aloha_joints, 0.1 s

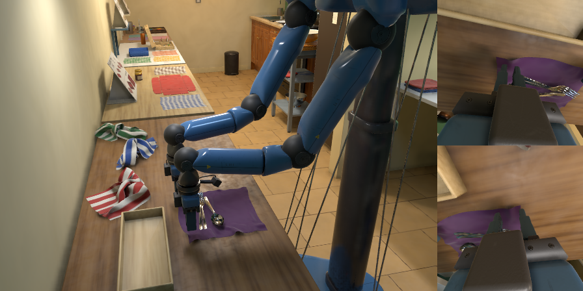R joints -18 26 64 0 -90 18, 567 -60 840, 0 0 -100, -1 -100 0, 39. L joints -9 20 75 0 -95 8, 553 145 845, 0 0 -100, 0 -100 0, 15. Torso joints 744. Base. Camera 647 1065 1540, -18 -89 -42, -98 21 -2
[-0.150, 0.349, 1.301, -0.003, -1.651, 0.146, 0.16, -0.311, 0.458, 1.115, -0.001, -1.575, 0.320, 0.41, 0.744, 0.000, 0.000, 0.000]

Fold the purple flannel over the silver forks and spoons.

[-0.148, 0.354, 1.286, -0.003, -1.641, 0.143, 0.43, -0.311, 0.466, 1.071, -0.001, -1.537, 0.321, 0.40, 0.744, 0.000, 0.000, 0.000]
